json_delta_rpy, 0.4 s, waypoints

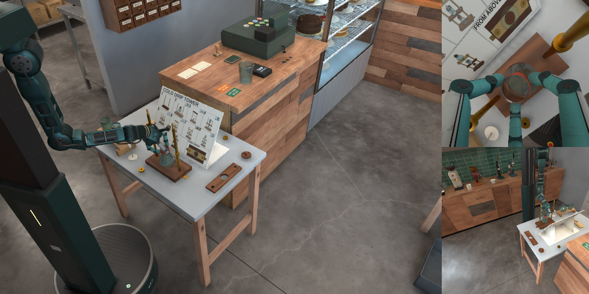R 359 -287 126, 30 -27 -92, -94 8 -33, 42, tips 0 -29 152, 27 15 152, -24 14 152. Base. Camera -690 -928 1181, 71 24 -66, 29 -96 -3

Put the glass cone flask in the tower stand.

{"arm": {"position": {"x": 6.7, "y": 0.7, "z": -7.1}, "rotation": {"roll": 0.1, "pitch": -0.1, "yaw": 0.8}, "grip": 0.18, "thumb": {"thumb_x": 0.0, "thumb_y": 9.2, "thumb_z": -3.4}, "index": {"index_x": -11.0, "index_y": -8.0, "index_z": -4.8}, "middle": {"middle_x": 9.5, "middle_y": -5.7, "middle_z": -3.9}}}
